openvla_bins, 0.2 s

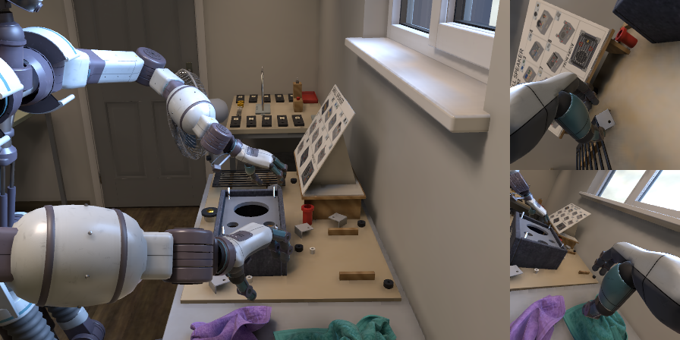R 20 207 979, 34 69 64, 59 -68 43, 81, tips 21 7 153, 34 109 155, 9 108 155. L 51 36 1720, 33 63 71, -94 13 32, 55, tips 21 -20 153, 33 -96 155, 9 -96 154. Base. Camera 1588, -3 -93 -37

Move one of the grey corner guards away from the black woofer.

128 128 128 128 128 128 173 128 128 128 128 128 128 128 128 128 130 137 136 128 127 130 117 128 128 128 128 128 128 128 128 128 128 128 128
